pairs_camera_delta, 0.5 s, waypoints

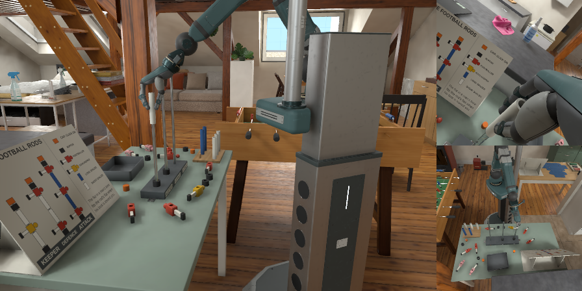R -225 -134 1096, -2 99 11, -99 -3 11, 11, tips 15 32 125, 22 58 126, 4 59 125. Base. Camera 504, 0 -96 -28

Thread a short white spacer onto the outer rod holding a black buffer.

position x=+0 y=+38 z=+13 rotation rx=-12.3 ry=+13.2 rz=+6.9 grip=-11 thumb thumb_x=+2 thumb_y=+13 thumb_z=-3 index index_x=-1 index_y=-11 index_z=-4 middle middle_x=+0 middle_y=-2 middle_z=-1 | base forward=+0 left=+0 turn_left=+0.0
